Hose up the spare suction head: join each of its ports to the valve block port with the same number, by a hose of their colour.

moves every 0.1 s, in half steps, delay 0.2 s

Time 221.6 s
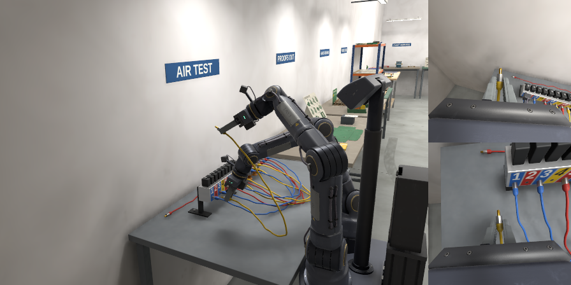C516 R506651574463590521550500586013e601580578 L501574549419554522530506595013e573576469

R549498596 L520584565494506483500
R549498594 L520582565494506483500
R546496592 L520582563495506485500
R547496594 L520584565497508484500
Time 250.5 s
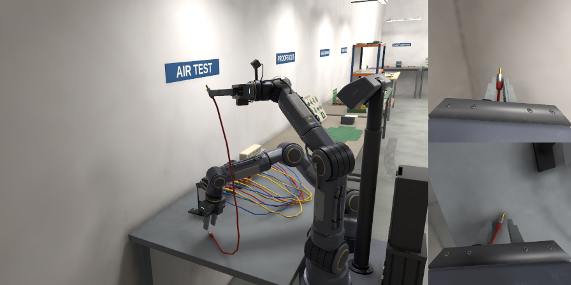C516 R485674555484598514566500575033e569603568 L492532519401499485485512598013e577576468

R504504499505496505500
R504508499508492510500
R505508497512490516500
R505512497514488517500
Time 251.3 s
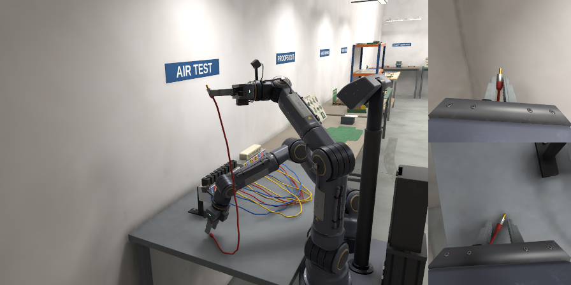C516 R486678554468592523558500581033e574597565 L492532519401499485485512598013e577576468

R502522502
R502516502
R502508500
hold
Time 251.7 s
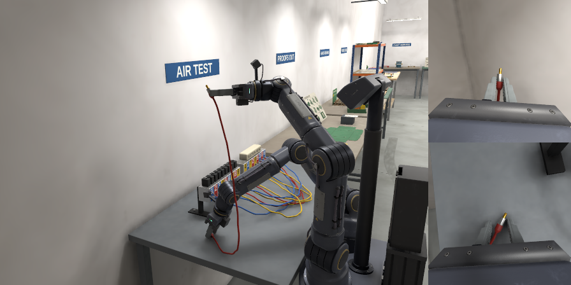C516 R486683554466591524558500582033e575598563 L492532519401499485485512598013e577576468

hold
hold
R502502500500500500467
hold
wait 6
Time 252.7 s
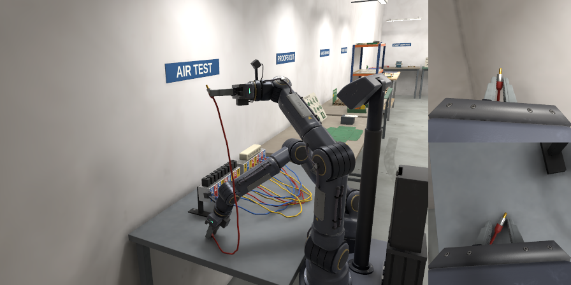C516 R486683554465591525558500582033e574598562 L492532519401499485485512598013e577576468

hold
hold
R505490505 L506506507500502498500
R508468510 L508522517501504494500
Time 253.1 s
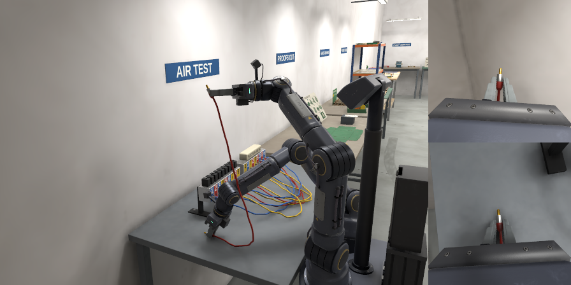C516 R486683554465591525558500582013e574598562 L492532519401499485485512598013e577576468

R515440521 L508542529499506488500
R524418536500498500500 L511560541499508484500
R531412549 L512572548498508480500
R535408556 L511580553497510478500
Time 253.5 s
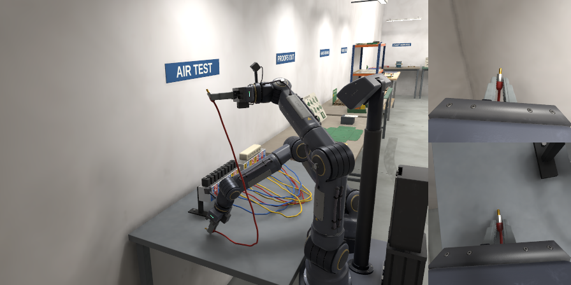C516 R487677556465591525558500582013e577595564 L492537522401504487488513598013e577576468

R538420561500498500500 L511580553497510476500e514498516
R544430570 L513580552497512476500e514498517
R550446581 L514580554497512478500
R554464589500498500500 L511582553499512478500
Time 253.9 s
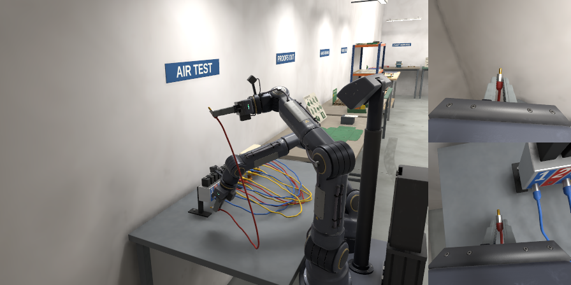C516 R494659568465591524556500583013e588586574 L494554533402520494497516599013e579575471

R555482593 L513582552499510476500
R557490596 L513582552499510476500
R557496592 L513580550497512478500
R557498596502498500500 L513582550497512478500
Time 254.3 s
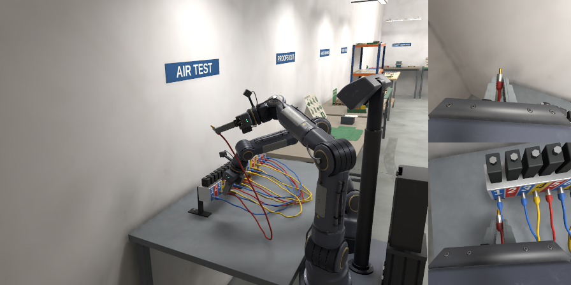C516 R505650587464590523555500583013e602581585 L496572544407536501508517598013e581575475

R557498594 L513580550497512476500
R557496592 L515578552499512476500
R559496596 L513582552499512476500
R557498596500498500500 L513582550497510478500
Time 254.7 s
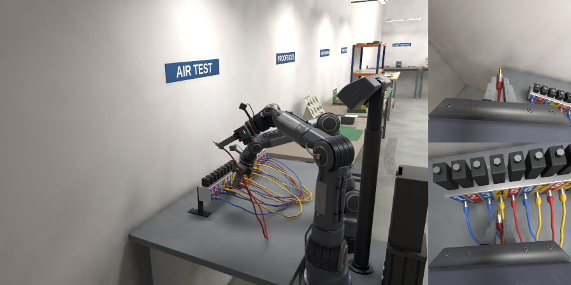C516 R518650610464590523554500584013e617578595 L499592557416553508520516597013e581574483

R555498593 L515578550497510478500
R557498592 L515578550499512478500
R557496592 L514578548499512478500
R557496592500498500500 L514578548499510478500
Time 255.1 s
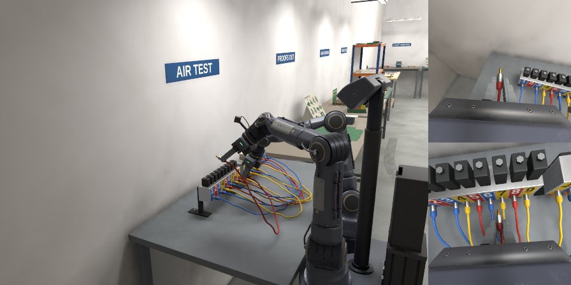C516 R529650628464590523553500585013e625579599 L501608567425565513529514595013e581574490

R557498594 L515580550499510476500
R557498594 L515580550497512476500e485510552
R554496591502498500500 L514578548497512478500
R557496594 L514578548499510478500
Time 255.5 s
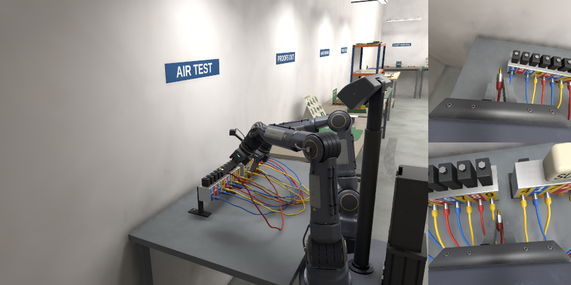C516 R541650649463590522552501585013e631579602 L504625579439577518538509592013e578575500

R554498591 L510574545500510480500
R555500593 L503574540498510482500
R541512585500498500500 L495572534499508484500
R515534568 L485562526500504490500
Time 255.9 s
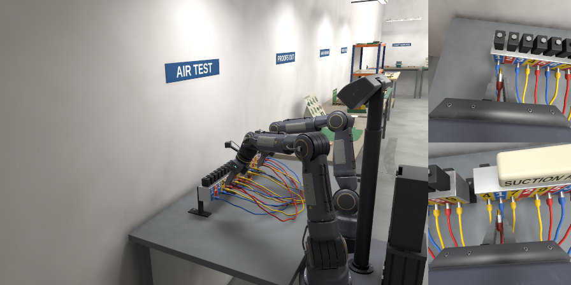C516 R553649669463590522552500586013e632580605 L506642589453586520546504589013e573578511

R494546548 L479552519501504494500
R483546526 L482540512501502496500
R484530510 L489524506
L496508501
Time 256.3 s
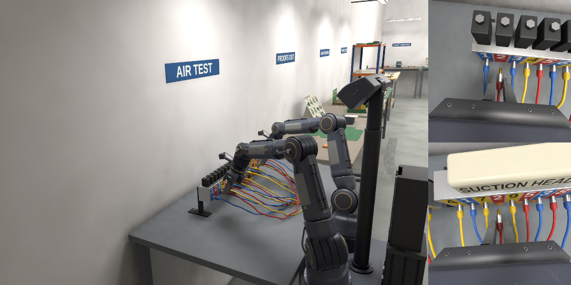C516 R557656685463590521551501586013e625584612 L503657596462590521550501586013e567583520

R500500498
hold
hold
hold
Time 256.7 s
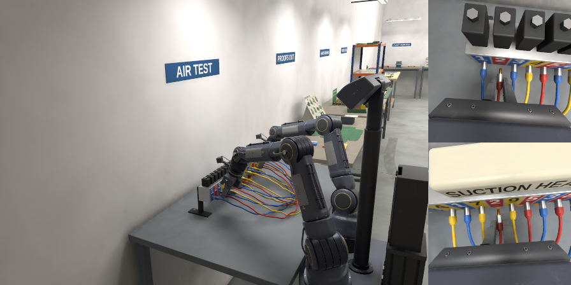C516 R555660687463590522551500586013e623586614 L502660597463590522550500586013e565584522

R499496496
R499496494 L499498494
R499496494
hold
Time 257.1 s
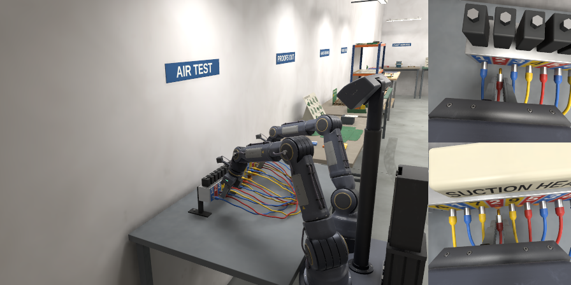C516 R555660687463590522551500586013e623586614 L502660597463590522550500586013e565584522

hold
R496498499500500498500 L494498499500502498500
R492498502 L488498503497502497500
R488498503 L486500503
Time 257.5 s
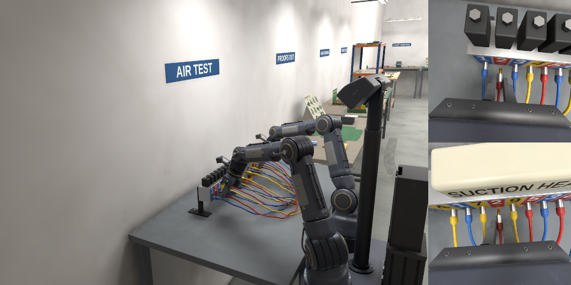C516 R554660687463590522551500586013e623586614 L501660597463590522551500586013e565584521

R489498504500502500500 L489500504
R487498505 L487498505
R487498505500500502500 L487498507502500502500
R489498504 L489500504
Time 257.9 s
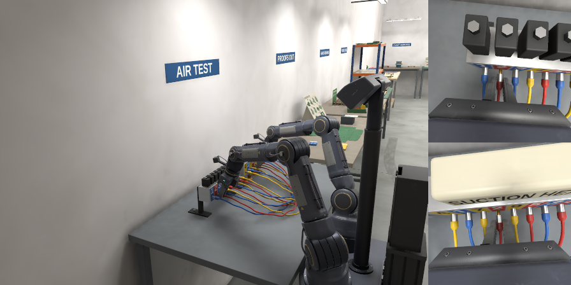C516 R552660688464591521551500586013e620587615 L499660598465591521551500586013e562586523

hold
R491498504 L492498502
hold
hold
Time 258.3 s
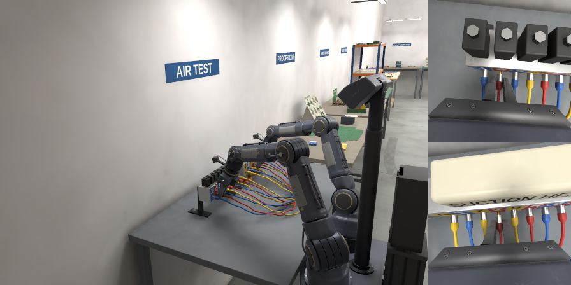C516 R551660688464591521551501586013e619587616 L498660599464591521551500586013e561586524

R487498505490502508500 L487500507515500493500
R479498509474502514500 L480500510528500486500
R475500509469502519500 L476502513535500484500
R474500512476502520500 L474502514532498489500
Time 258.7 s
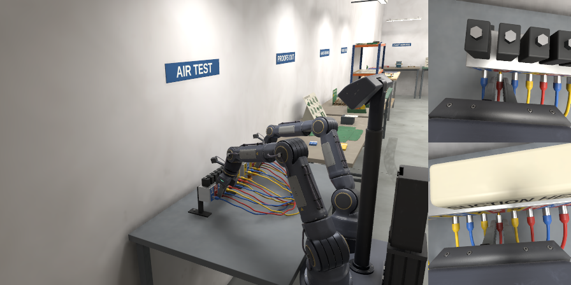C516 R551660688462591515551508585013e619588617 L497660599469591527551492586013e560586523

R474502512498502509500 L474502514509498502500
R474502514523502495500 L474502514485498516500
R474502514534502487500 L474502512474498522500
R475502516536502486500 L476502511471500525500
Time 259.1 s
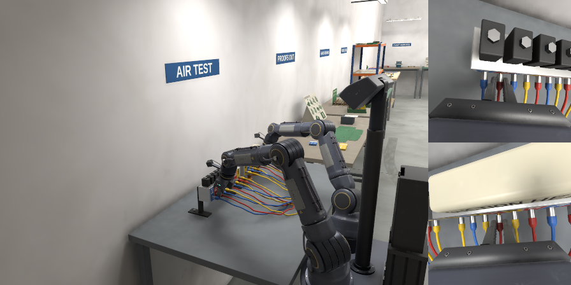C516 R550660688457590504551521584013e618593624 L497660600474590536550480584013e554585517

R475502516538500488500 L476502511471500525500
R475500516532500489500 L476500511476502522500
R474500514511500502500 L476502511498502509500
R476500511487500517500 L476502511523500495500
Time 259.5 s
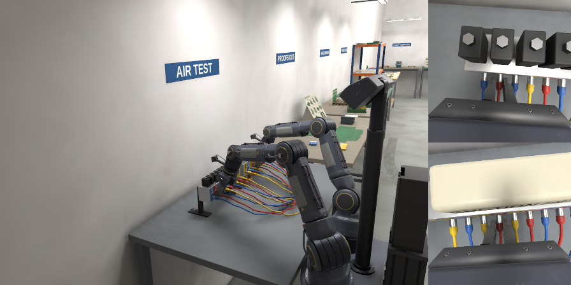C516 R550660689470592526552493585013e615588617 L496660600462591514551508586013e560589528

R474500512474500524500 L476502513536500488500
R474500512476500522500 L476500513532500489500
R476500513500500510500 L474500512511500502500
R478500511522502497500 L476500511489500515500
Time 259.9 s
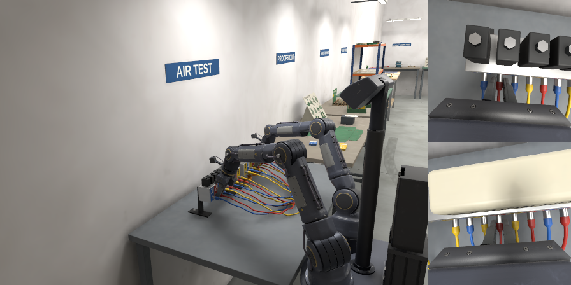C516 R550660689463592514552507585013e616590619 L496660600469591526551493586013e558588525

R489498504521502493500 L487500505486500513500
R500496498507500496500 L498498498495500507500
R505496495 L503498495500500502500
R505496495 L505496493
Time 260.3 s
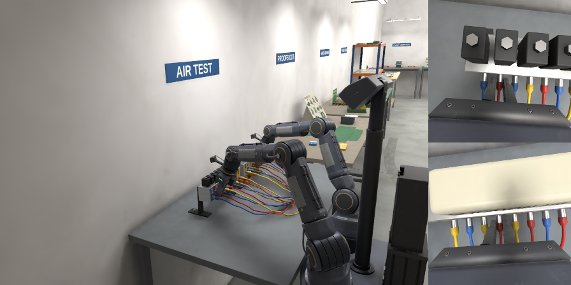C516 R549660689466592520552500585013e616589618 L496660600466592521551500586013e559588526

R505496493
hold
hold
R505496495500500498511 L503496495500500500511
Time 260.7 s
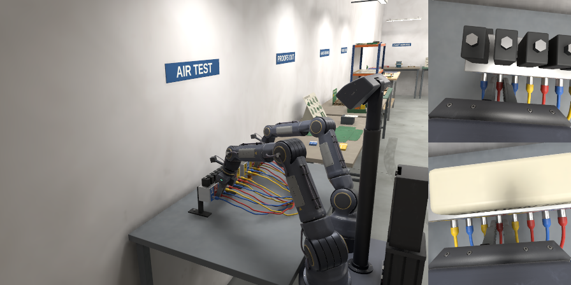C516 R549660689466592521552500585013e617588617 L496660600466592521551500586013e560587525

hold
hold
L503498495
R501488496 L503490495
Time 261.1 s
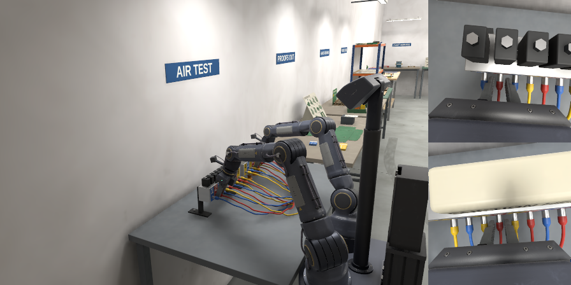C516 R550660689467592521552500585024e617588617 L497660599466592521551500586024e560587524

R505472495 L505472495
R512450491 L512450491
R521436485 L521436485
R530428479 L530430479
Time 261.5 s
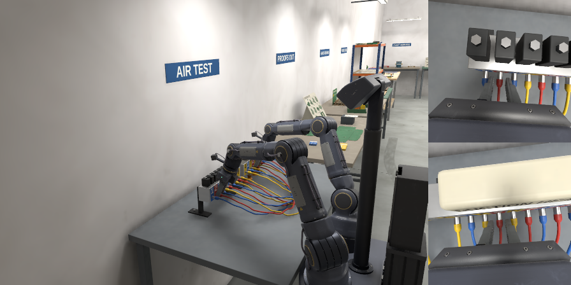C516 R551656688467592520552500585024e618587616 L498656599466592521551500586024e561586523

R541426473 L539426473
R547430470 L545430470
R549434471 L549434469e531480465
R541444473 L543446472
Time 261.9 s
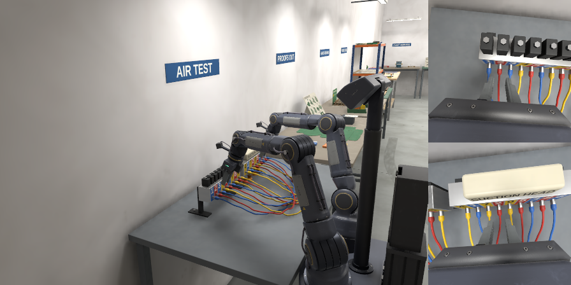C516 R558641684467592521552500585024e625583611 L504641595466592521551500586024e565582516

R530460479 L531460481
R517474486 L517476486
R507488494 L507488492
hold
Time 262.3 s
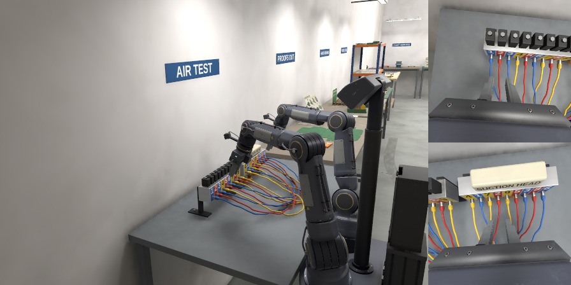C516 R566631679467592521552500585024e633581606 L513631590466592521551500586024e570578509

hold
L502500498
hold
hold
